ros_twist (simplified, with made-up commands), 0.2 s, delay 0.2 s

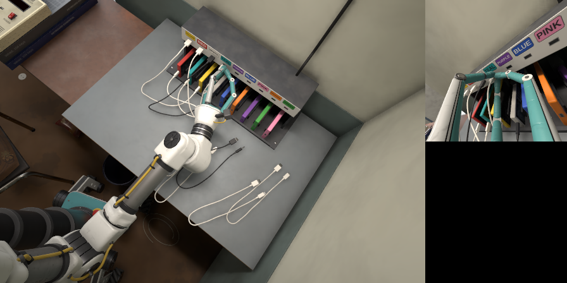R 641 -400 148, 100 3 -2, -1 -35 -94, 0, tips 0 -8 198, 1 0 196, -5 7 198. Base. Camera 180 -464 841, 32 3 -95, 33 -94 8

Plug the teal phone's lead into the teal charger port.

twist: {linear: {x: -0.010, y: 0.000, z: -0.001}, angular: {x: 0.00, y: 0.00, z: 0.00}}
gripper: {position: 0.001}
thumb: {thumb_x: 0.000, thumb_y: -0.069, thumb_z: 0.020}
index: {index_x: 0.083, index_y: 0.047, index_z: 0.037}
middle: {middle_x: -0.082, middle_y: 0.049, middle_z: 0.038}
cmd_vel: {linear: {x: 0.000, y: 0.000}, angular: {z: 0.00}}
